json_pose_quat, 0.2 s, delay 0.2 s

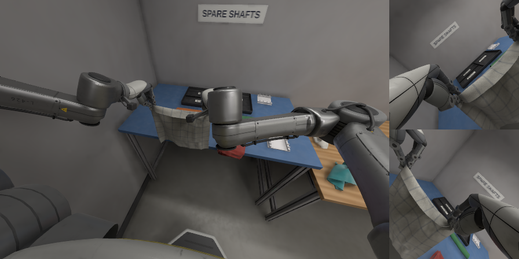R 553 52 301, 36 -1 -93, 88 35 33, 0, tips 20 58 129, 27 61 136, 5 57 135, -11 53 132. L 562 303 302, 36 -1 -93, -91 20 -35, 0, tips 17 -43 134, 26 -54 136, 5 -51 135, -11 -51 132. Base. Head 12 46. Camera 134 18 634, 68 14 -72, 21 -98 0
{"right": {"position": [0.553, 0.052, 0.301], "rotation": [0.152, 0.563, 0.806, 0.098], "gripper": 0.000, "thumb": [0.020, 0.058, 0.129], "index": [0.027, 0.061, 0.136], "middle": [0.005, 0.057, 0.135], "ring": [-0.011, 0.053, 0.132]}, "left": {"position": [0.562, 0.303, 0.302], "rotation": [0.138, -0.620, 0.764, -0.119], "gripper": 0.000, "thumb": [0.017, -0.043, 0.134], "index": [0.026, -0.054, 0.136], "middle": [0.005, -0.051, 0.135], "ring": [-0.011, -0.051, 0.132]}, "base": [0.000, 0.000, 0.000], "head": [0.209, 0.802]}

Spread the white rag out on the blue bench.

{"right": {"position": [0.555, 0.056, 0.301], "rotation": [0.153, 0.563, 0.807, 0.098], "thumb": [0.022, 0.081, 0.114], "index": [0.020, 0.037, 0.124], "middle": [0.006, 0.047, 0.129]}, "left": {"position": [0.565, 0.307, 0.302], "rotation": [0.138, -0.620, 0.763, -0.120], "thumb": [0.022, -0.080, 0.114], "index": [0.018, -0.029, 0.123], "middle": [0.006, -0.039, 0.129], "ring": [-0.011, -0.052, 0.132]}, "base": [-0.002, -0.007, 0.005]}
